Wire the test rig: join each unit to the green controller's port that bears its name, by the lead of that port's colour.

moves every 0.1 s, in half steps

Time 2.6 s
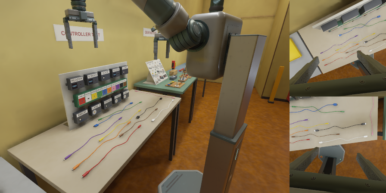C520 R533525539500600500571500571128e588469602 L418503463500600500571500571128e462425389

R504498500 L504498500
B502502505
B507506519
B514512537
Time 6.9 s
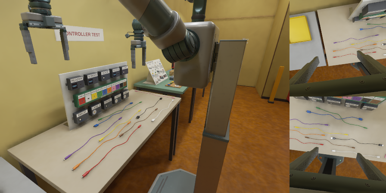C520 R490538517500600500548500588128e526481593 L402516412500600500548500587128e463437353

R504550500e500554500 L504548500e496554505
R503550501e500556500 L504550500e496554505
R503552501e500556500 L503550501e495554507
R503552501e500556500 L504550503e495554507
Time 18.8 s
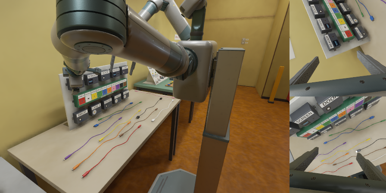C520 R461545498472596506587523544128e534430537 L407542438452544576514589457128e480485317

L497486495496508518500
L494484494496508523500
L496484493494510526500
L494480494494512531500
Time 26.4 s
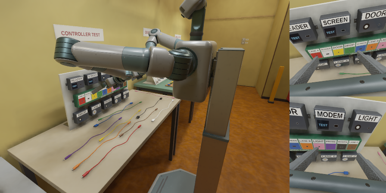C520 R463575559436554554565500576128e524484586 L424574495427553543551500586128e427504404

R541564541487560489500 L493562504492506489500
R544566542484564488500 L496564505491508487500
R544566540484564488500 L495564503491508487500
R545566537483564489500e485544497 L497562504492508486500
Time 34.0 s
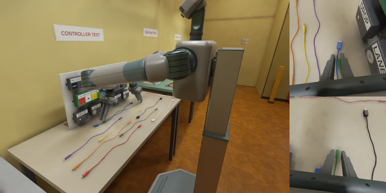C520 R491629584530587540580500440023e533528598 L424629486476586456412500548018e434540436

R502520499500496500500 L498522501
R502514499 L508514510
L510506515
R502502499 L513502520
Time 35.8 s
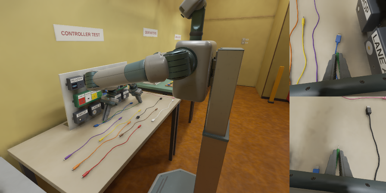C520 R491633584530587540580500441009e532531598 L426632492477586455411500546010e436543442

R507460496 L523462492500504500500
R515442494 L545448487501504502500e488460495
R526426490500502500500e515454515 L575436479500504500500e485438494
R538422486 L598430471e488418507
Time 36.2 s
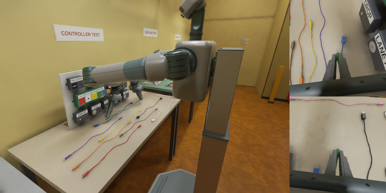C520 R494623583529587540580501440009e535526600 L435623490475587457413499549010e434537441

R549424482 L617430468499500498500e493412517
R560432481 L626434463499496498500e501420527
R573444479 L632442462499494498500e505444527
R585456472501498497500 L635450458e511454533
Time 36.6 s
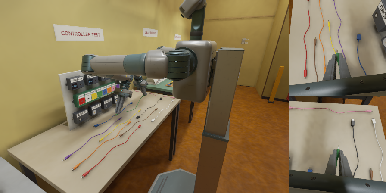C520 R504612580529587540580501440009e541518604 L455612484475587457412499548010e434523444

R597472465501496497500 L635466451499492498500e514458538
R607488458501492497500 L634482445499492498500
R616510450499488498500 L627506437499492498500
R614528442500484500500 L617526431496492497500
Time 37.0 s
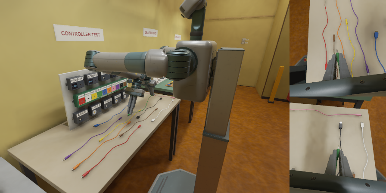C520 R522611573527587542583501445009e548518607 L477610475477587456411499545010e436519449

R605550438500482500500 L603550426499492498500
R590564435499480498500e482564487 L588568423499492498500
R569574442499480498500 L570578428
R549576453499482498500 L552580440499494498500
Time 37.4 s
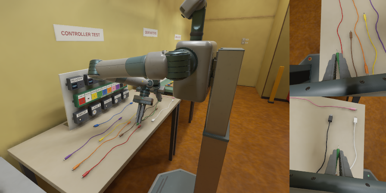C520 R535621564523587545589500454009e547528606 L490620464479587455409499541010e438531452

R529570470500488500500 L533572459
R515558482500492500500 L519560476e509548495
R507540492 L509544488e505528497
R503524496 L503528494
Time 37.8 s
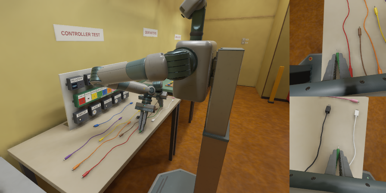C520 R539632560520586546591500459009e544538603 L494632459480586454408500540010e440540452

R501510497 L503514496
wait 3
L501506497502500499500
hold
hold
R498496496
hold
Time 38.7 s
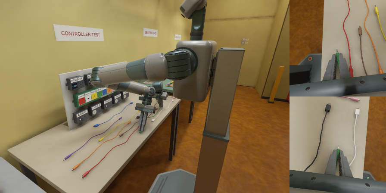C520 R539633560520587546591500459009e544538603 L494632459480586454408500540010e440541452

hold
hold
L501498497500500500500
hold
R501498497
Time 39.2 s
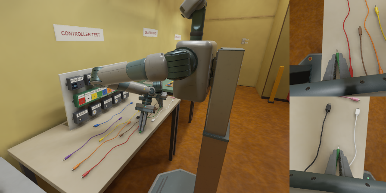C520 R539633560520587546591500459009e544538603 L494632459480586454408500540010e440541452

hold
R501498497500500500514 L501500497500500500514
hold
hold
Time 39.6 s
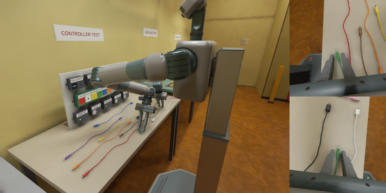C520 R539633560520587546591500459023e544538603 L494632459480586454408500540024e440541452

R501490497 L501492497
R501480497 L502484499502500499500
R496460500500498500500 L496462500
R488442502500494500500 L487440500502502499500
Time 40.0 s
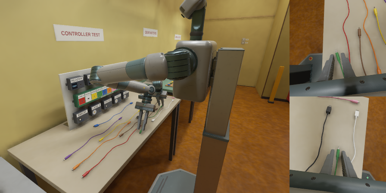C520 R538629560520587546592500460023e544537604 L494629459480587454408500540024e440539451

R463438511503480501500 L463430507500504500500
R437444518504466500500 L436436512500508500500
R409460525506450499500e466440491 L408456519500510500500
R393474529506440499500e466442489 L388476525500514500500
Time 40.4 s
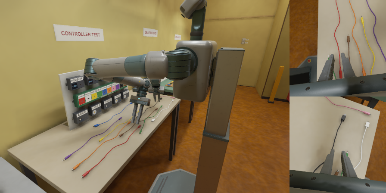C520 R527621564510586550598500480023e541528604 L482619462478587455410500544024e435528446

R387482530506432499500 L376488527500516500500
R385486531504430500490 L370494530501516502513
R388488529504428500500e510472506 L367496532501516502500
R387490527504428503500e532492517 L367498532501518502500
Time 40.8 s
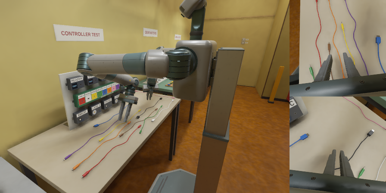C520 R508619569489584552598499521013e539519603 L460618467475587457415501552037e432521438

R389494526504428503500e544504522 L367500532501518502500e487470468
R387496527505428504500e550506525 L369502531501518502500
R388500525505428504500e553508526 L369506531501518502500
R390506524504428503500e551512522 L370512530501518502500
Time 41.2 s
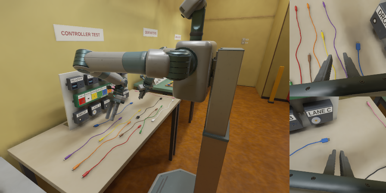C520 R489619574468583545581500559013e546520607 L438619473470587460421500561037e430517433

R392512520502430504500e550516521 L376520527501516502500
R399516519502434504500e547518520 L383524528503516501500
R419516515500444504500e543524515 L404524521503514501500
R442514511500458504500e531520511 L429520516501510502500
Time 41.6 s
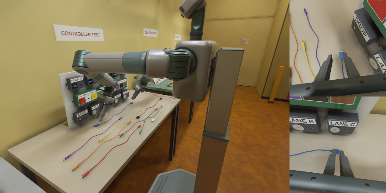C520 R472621578453582531554499584013e553522610 L419623478467587463426500567037e430518431

R466508505499474503500e520512507 L459512509501506502500
Re508508502
hold
hold
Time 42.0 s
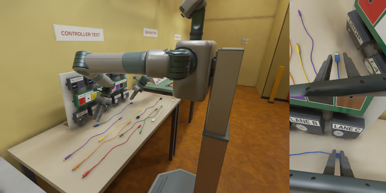C520 R469622578450582527547500588013e556524610 L415624479466587464427500568037e430519432

hold
L502500499
hold
hold
L501500497
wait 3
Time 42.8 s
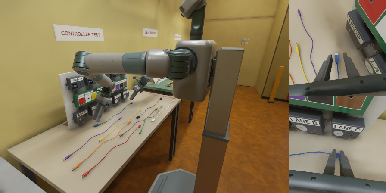C520 R469622578449582527547500588013e556524610 L415625479466587464427500568037e430519432

R496504502500504500500
R491512505500508500500
R484524509502510499500
R479532512503512501500
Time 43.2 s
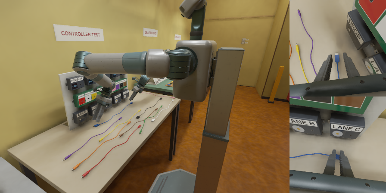C520 R467625580451582529551500586013e554526610 L415625479466587464427500568037e430519432

R477536512501510502500
R478534514500508500500
R486530508500504500500
R496522502
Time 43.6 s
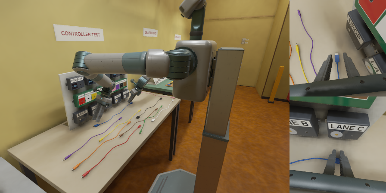C520 R464631582452582532555500584013e551530608 L415625479466587464427500568037e430519432

R513514491
R528506480
R542502473
R545500471
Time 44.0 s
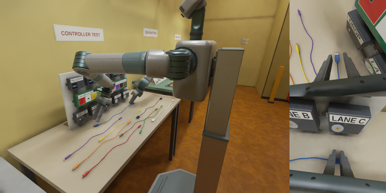C520 R468632579452582532555500584013e552532608 L415625479466587464427500568037e430519432

R540488473
R533480477
R524472485
R513472491e499480503
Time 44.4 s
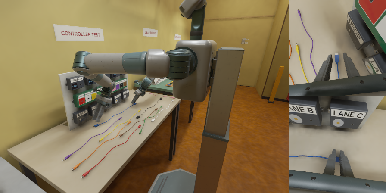C520 R473630576452582532555500584013e554532609 L415625479466587464427500568037e430519432

R507478496500508500500
R504486498500518500500
R504492498499534498500
R505492497499550498500
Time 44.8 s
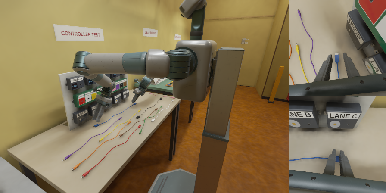C520 R474627576457582537565500576013e552531608 L415625479466587464427500568037e430519432

R507492496498562496500
R509490495498568496500
R510490497497570499500
R511490494497570499517
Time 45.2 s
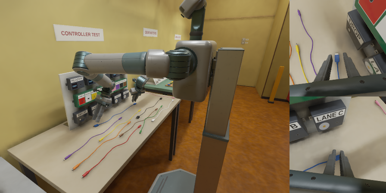C520 R475626575475583549589500545013e542535603 L415625479466587464427500568037e430519432

R511490494497570499500
R511490492497570499500
R511492492497570499500
R511490492496570500500
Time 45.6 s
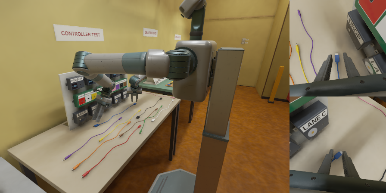C520 R477625574497585553600500505030e535539597 L415625479466587464427500568037e430519432

R510492490496570500500e463516470
R512492489496570500500e462500473
R509490488496568502500e459480475
R507488487498564501500e457466476
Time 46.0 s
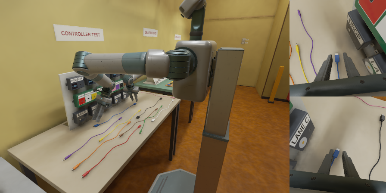C520 R478624573518586548594500465030e529540593 L415625479466587464427500568037e430519432

R508490489498552501500e471472484
R504494491498538501500
R504496495498522501500
hold
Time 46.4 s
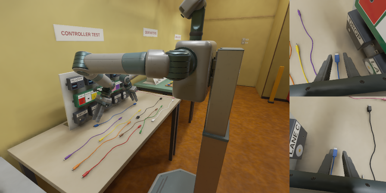C520 R479623572527586542584500446030e525536591 L415625479466587464427500568037e430519432

hold
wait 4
R504500498
hold
hold
